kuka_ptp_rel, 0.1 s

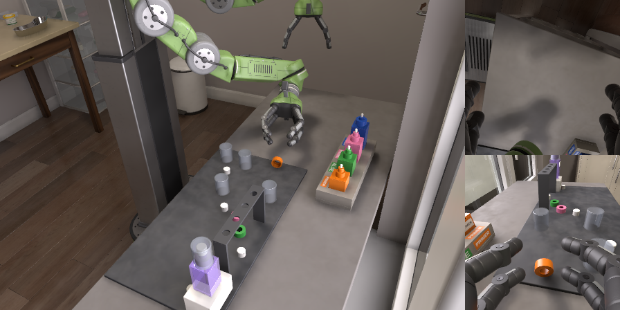R joints -36 8 20 46 59 149 -33, 440 -182 833, 7 -94 -34, -100 -8 0, 40, tips 18 -28 147, 18 28 147, -18 28 147, -18 -28 147. L joints 13 -34 80 68 128 152 -62, 427 233 944, 3 -17 -99, 99 17 0, 126, tips 18 74 147, 18 -74 147, -18 -74 147, -18 74 147. Torso joints 744. Base. Camera 662 -1070 1453, -31 74 -59, 94 34 -6

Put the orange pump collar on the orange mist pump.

R: PTP_REL {A1 0.66, A2 0.22, A3 -2.11, A4 0.57, A5 2.61, A6 -3.77, A7 3.40}
R: GRIP(39.9)
